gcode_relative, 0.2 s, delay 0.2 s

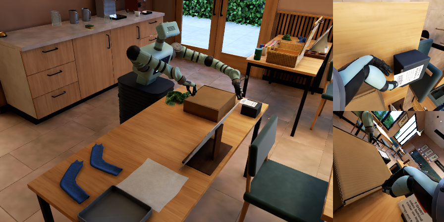R 552 -213 162, 18 10 -98, 85 49 21, 0, tips 12 36 104, 18 42 106, 3 43 105. L 791 122 86, 63 -77 0, 0 1 100, 24, tips 12 -21 104, 18 -58 105, 3 -58 105. Base. Camera 1295 -1673 968, -47 73 -50, 83 56 2

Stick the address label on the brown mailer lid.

T1 G91 G1 X-0.4 Y-0.1 Z0.2
T2 G91 G1 X-0.5 Y-0.3 Z0.2 A0.0 B0.0 C0.0 S24.6
